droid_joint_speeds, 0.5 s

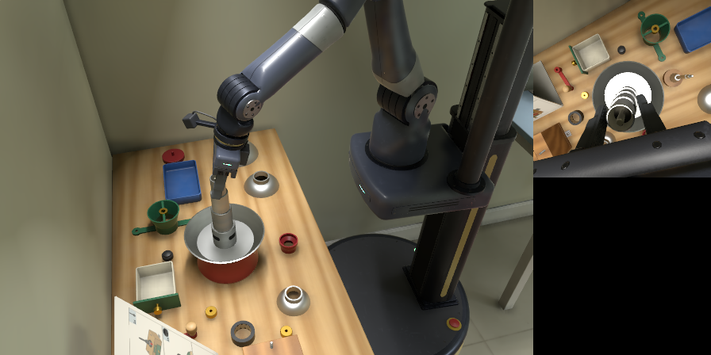R joints -23 31 85 -10 49 -146, 540 169 255, 29 -2 -96, -10 -100 0, 44. Torso joints 524. Camera 533 939 942, -10 -74 -66, -99 15 -3

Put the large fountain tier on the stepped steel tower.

[-0.01, -0.11, -0.06, 0.02, 0.17, -0.03, 0.47, 0.000]
